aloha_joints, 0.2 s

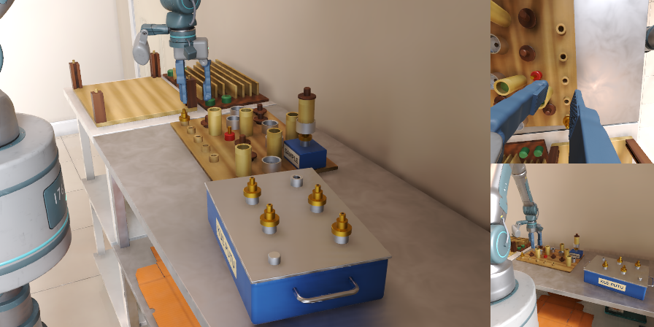R joints -36 32 111 -1 36 -49, 442 295 133, 1 -1 -100, -100 8 -1, 41. Torso joints 209. Base. Camera 456 -1042 572, 9 90 -43, 99 -10 -1
[-0.628, 0.554, 1.945, -0.020, 0.636, -0.849, 0.46, 0.209, 0.000, 0.000, 0.000]

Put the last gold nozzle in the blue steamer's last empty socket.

[-0.739, 0.618, 1.851, -0.006, 0.664, -1.002, 0.46, 0.209, 0.000, 0.000, 0.000]
